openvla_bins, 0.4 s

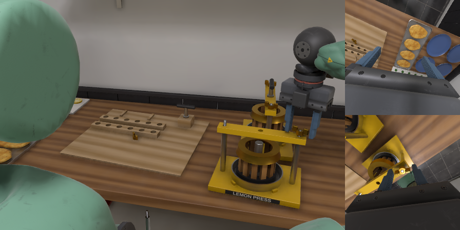R 319 36 827, 2 90 43, 75 27 -60, 50. L -485 -155 964, 2 90 43, -99 -4 14, 110. Camera 582, -2 -90 -43

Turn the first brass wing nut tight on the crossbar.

119 127 122 128 125 127 116 128 128 128 128 128 128 255
